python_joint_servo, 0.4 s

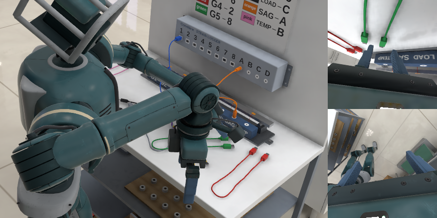R joints 7 123 20 109 -49 102 -153, 311 -366 412, 0 0 -100, 0 -100 0, 110. L joints 43 55 -60 104 -148 62 -123, 545 295 44, 61 5 -79, -8 100 0, 44. Torso joints 486. Base. Camera 171 -1109 1090, 9 82 -56, 100 -5 8
right.servo_j([0.129, 2.142, 0.347, 1.906, -0.859, 1.778, -2.665])
right.gripper.move(0.110)
left.servo_j([0.749, 0.966, -1.046, 1.821, -2.579, 1.086, -2.154])
left.gripper.move(0.044)
torso.move(0.486)
base.move(0.000, 0.000, 0.000)

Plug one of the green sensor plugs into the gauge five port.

left.servo_j([0.724, 0.938, -1.063, 1.765, -2.615, 1.032, -2.152])
left.gripper.move(0.024)
